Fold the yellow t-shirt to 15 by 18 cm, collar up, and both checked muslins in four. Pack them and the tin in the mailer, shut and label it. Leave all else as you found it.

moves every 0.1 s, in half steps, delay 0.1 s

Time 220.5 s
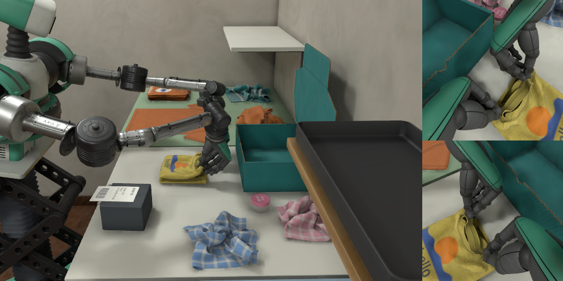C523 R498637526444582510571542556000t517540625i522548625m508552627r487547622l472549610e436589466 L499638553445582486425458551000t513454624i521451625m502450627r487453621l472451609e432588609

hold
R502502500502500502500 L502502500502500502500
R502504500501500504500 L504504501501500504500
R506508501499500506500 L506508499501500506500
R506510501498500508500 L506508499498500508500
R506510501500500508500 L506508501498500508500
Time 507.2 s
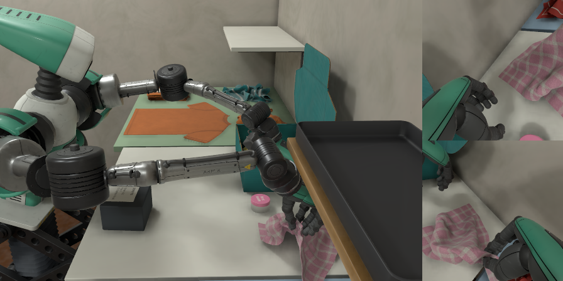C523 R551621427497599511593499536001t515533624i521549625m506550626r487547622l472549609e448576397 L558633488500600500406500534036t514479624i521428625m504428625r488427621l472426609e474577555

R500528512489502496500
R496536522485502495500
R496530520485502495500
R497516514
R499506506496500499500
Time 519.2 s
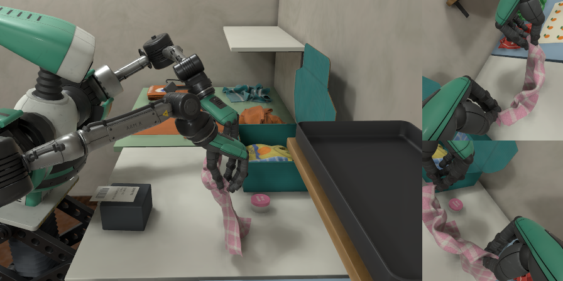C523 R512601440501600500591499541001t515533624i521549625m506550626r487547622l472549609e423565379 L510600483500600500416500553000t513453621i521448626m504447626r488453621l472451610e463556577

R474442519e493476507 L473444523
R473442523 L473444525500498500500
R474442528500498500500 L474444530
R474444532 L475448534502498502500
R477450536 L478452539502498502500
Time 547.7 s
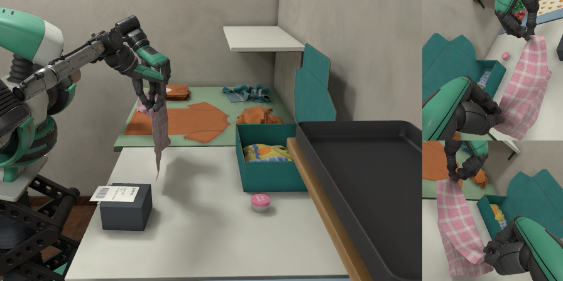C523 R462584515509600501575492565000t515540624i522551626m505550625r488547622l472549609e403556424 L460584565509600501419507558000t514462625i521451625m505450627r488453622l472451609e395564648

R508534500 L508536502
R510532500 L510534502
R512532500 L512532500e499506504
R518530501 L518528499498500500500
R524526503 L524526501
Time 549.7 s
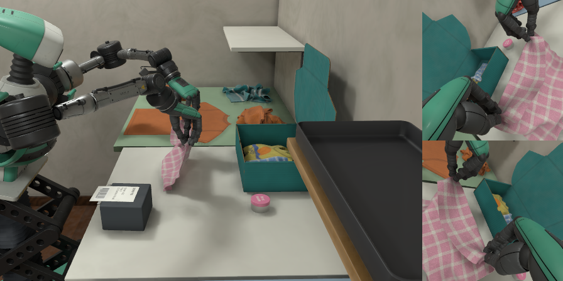C523 R487611516507600500575494565000t515540624i522551626m505550625r488547622l472549609e416563431 L484611566507600500419505558000t514462625i521451625m505450627r488453622l472451609e406572643

R528520503502500502500 L528522501500500500500
R528520503 L528522501500500502500
R526522501500502502500e513504515 L528520501
R526522501e515504517 L526522501500500502500
R528520501500500502500e515506517 L526522501500500502500
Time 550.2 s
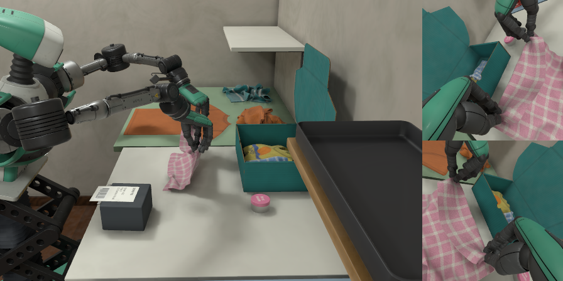C523 R494617517505600500576496565000t515540624i522551626m505550625r488547622l472549609e420566435 L492617566505600500419504558000t514462625i521451625m505450627r488453622l472451609e410575640

R528522501 L528522501500500502500
R528522501502500502500 L528522501500500502500
R528522501502500502500 L528520501500500502500e518502481
R528520501500500502500 L526522501499500504500
R524518501500500502500 L524520501
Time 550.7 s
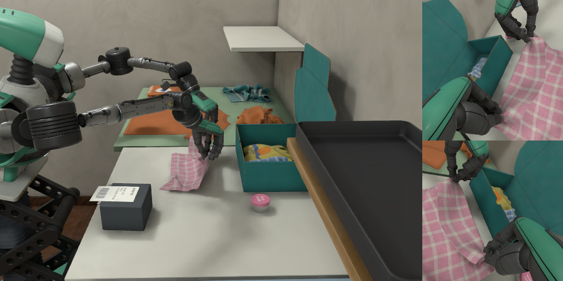C523 R502623517502600500576498565000t515540624i522551626m505550625r488547622l472549609e424569439 L499623567503600500419502558000t514462625i521451625m505450627r488453622l472451609e414577636

R522518502500500502500 L522518500500498502500
R518514501500500502500 L518512501
R512508500 L512510500
R506504499 L506504501500500500500
hold
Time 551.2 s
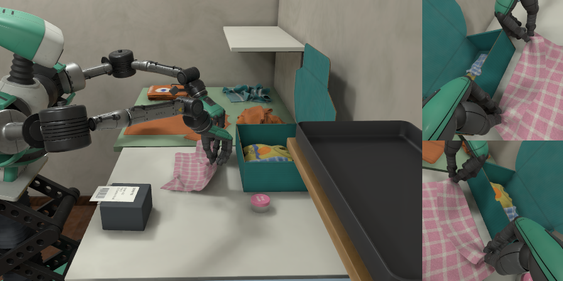C523 R507627517500600500576500565000t515540624i522551626m505550625r488547622l472549609e428571443 L504627567500600500418501557000t514462625i521451625m505450627r488453622l472451609e418579632

hold
hold
hold
R492488500 L492488498
R484476499 L484476499
R474462499500500498500 L474462499500500498500
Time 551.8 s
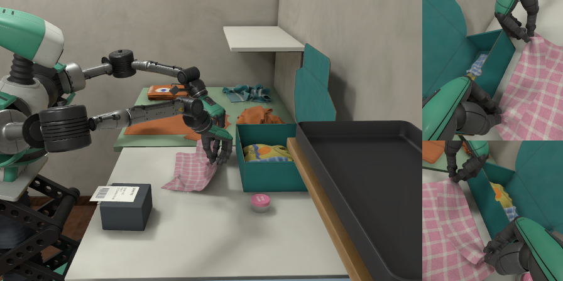C523 R507627517501600500576500565000t515540624i522551626m505550625r488547622l472549609e428571443 L504627567500600500418500557000t514462625i521451625m505450627r488453622l472451609e418579632

R468456498e479472480 L467456500501500496500
R464452497500500498500 L465452499
R464452497500500498500 L464452499500500498500
R462454497499500496500 L462454499500500498500
R462456497 L462456499501502496500e479478516
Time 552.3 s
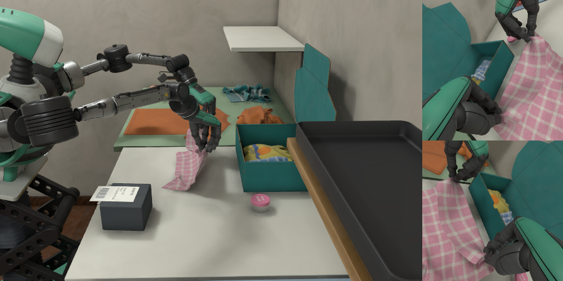C523 R498615517503600500576498565000t515540624i522551626m505550625r488547622l472549609e423566438 L496615566503600500418503557000t514462625i521451625m505450627r488453621l472451609e413574637

R460456498500500498500 L462456499
R460456498500500498500 L460456498500500498500
R460456498501500496500 L460456498500500498500
R460458498 L460458498501500496500
R460458498500500498500 L460458498
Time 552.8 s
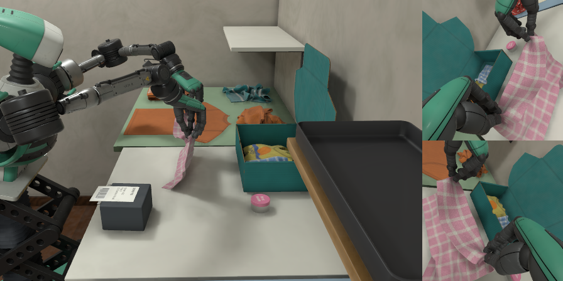C523 R488603516507600500576495565000t515540624i522551626m505550625r488547622l472549609e417562433 L485604566506600500419505558000t514462625i521451625m505450627r488453621l472451609e407570641

R460456498498500498500e478482488 L460456498500500498500
R458458498499500496500e474480487 L460458498500500498500
R458460498 L458458498501500496500
R456462498501500496500 L456462498501500496500e475486514
R454464497 L454464497501500496500e473486515
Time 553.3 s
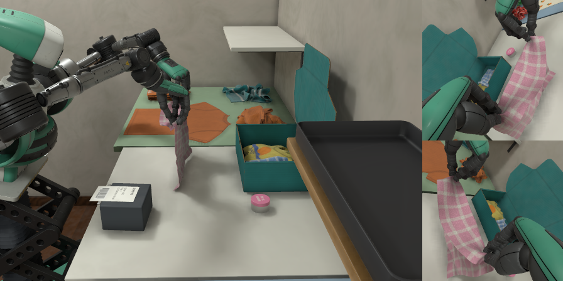C523 R477593516510600500576493565000t515540624i522551626m505550625r488547622l472549609e410558429 L475593566510600501419508558000t514462625i521451625m505450627r488453621l472451609e402567645

R448472496501500496500 L448472496501500496500e475488512
R445478498501500496500 L445478498
R443484497499500496500 L443484497501500496500
R443490497 L443490499501500496500
R442492497498500498500 L443492499501500496500
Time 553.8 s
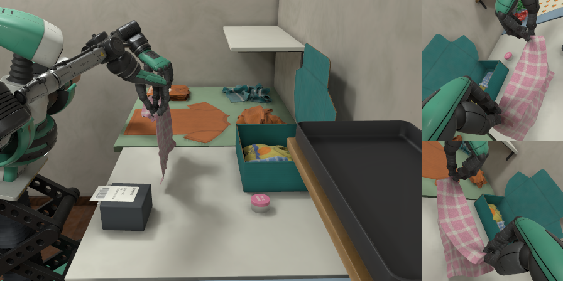C523 R464587515514599501575489565000t515540624i522551626m505550625r488547622l472549609e403556424 L461587565514599501419511558000t514462625i521451625m505450627r488453621l472451609e395565649

R442492497501498496500 L443492497
R445496498501498496500e483514482 L445496498500500498500
R454498497500500498500e489514486 L452496497498500498500
R464500497500500498500 L462498497500500498500
R474500499 L474500499500500498500
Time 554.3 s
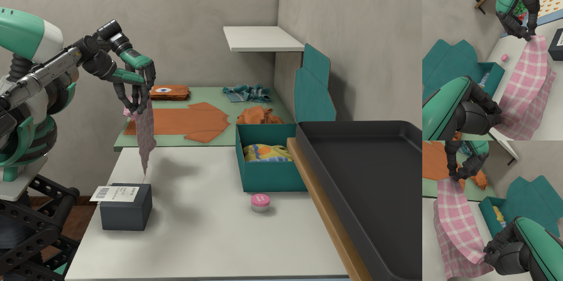C523 R450585515517599501575486565000t515540624i522551626m505550625r488547622l472549609e398559419 L448585564517599501419514557000t514462625i521451625m505450627r488453621l472451609e388566652

R486498499 L486500499
hold
R500500500
hold
hold
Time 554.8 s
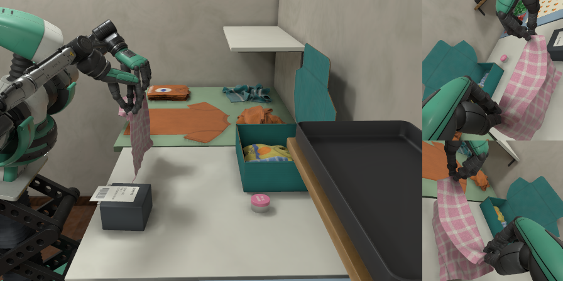C523 R448585514517598501574486565000t515540624i522551626m505550625r488547622l472549609e397560418 L445585564518598501419514557000t514462625i521451625m505450627r488453621l472451609e386566653

hold
hold
hold
hold
hold
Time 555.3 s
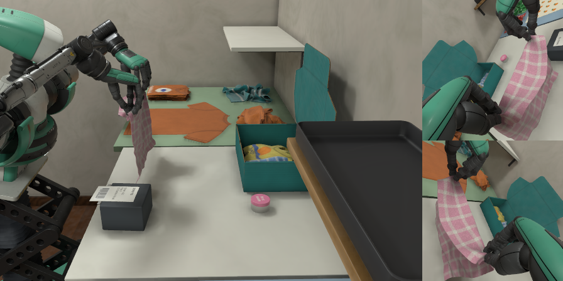C523 R448585515517598501574486565000t515540624i522551626m505550625r488547622l472549609e397560418 L445585564518598501419514557000t514462625i521451625m505450627r488453621l472451609e387566653

hold
hold
hold
hold
hold
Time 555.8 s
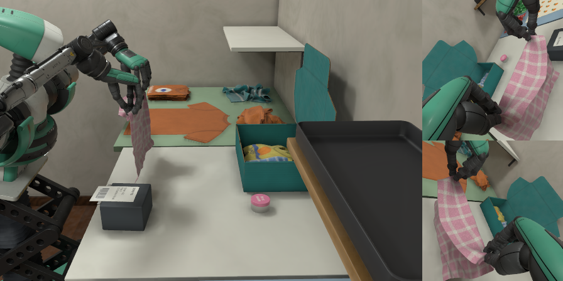C523 R448585515517598501574486565000t515540624i522551626m505550625r488547622l472549609e397560418 L445585564518598501419514557000t514462625i521451625m505450627r488453621l472451609e387566653

hold
hold
hold
R502510500 L502510500
R506520501 L506522501
R514532501 L512534500
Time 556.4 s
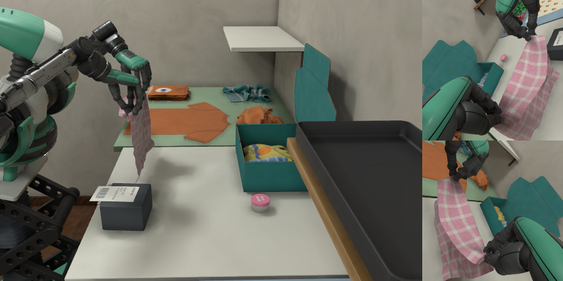C523 R448586515517598501574486565000t515540624i522551626m505550625r488547622l472549609e397560418 L445586564518598501419514557000t514462625i521451625m505450627r488453621l472451609e387567653

R520538500 L522536500
R530536502 L531534500e509506498
R538528501 L538528501500502502500e511502496
R544520502500502502500 L542522502
R546518503 L544518502500500502500
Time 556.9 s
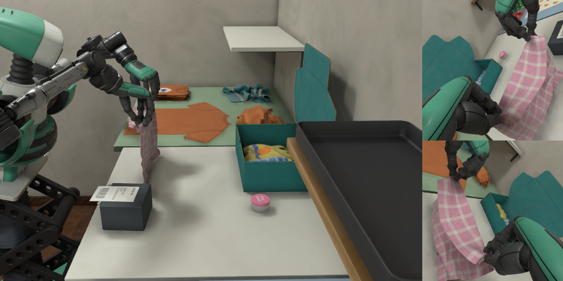C523 R455595515517599501574487565000t515540624i522551626m505550625r488547622l472549609e400563419 L453595564517599501420513558000t514462625i521451625m505450627r488453622l472451609e388569653

R546518503500500502500 L546516503
R546516503e518498514 L546516503500500502500
R546514503500500502500e518496514 L547516501499500504500
R546512503499500504500e520498514 L547514501
R546514503e523502517 L546514503500500502500
